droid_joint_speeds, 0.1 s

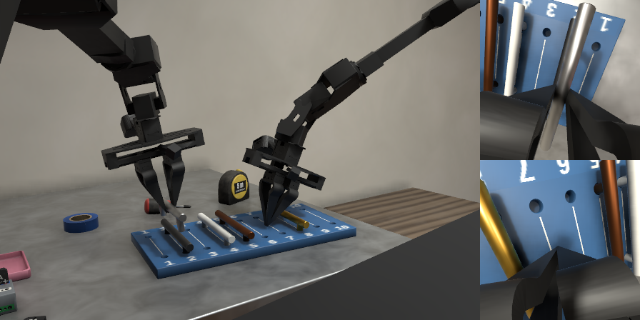R joints 43 32 92 25 37 40, 408 -69 27, 8 42 -91, 23 88 42, 0. L joints 40 40 63 9 74 24, 454 97 80, -6 -14 -99, 23 96 -15, 11. Camera -165 442 277, 77 -61 -19, -63 -78 -3

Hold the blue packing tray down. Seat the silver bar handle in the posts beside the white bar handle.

[0.00, 0.00, 0.00, 0.00, 0.00, 0.00, 1.00, 0.10, 0.09, -0.02, 0.31, -0.22, -0.05, 0.90]
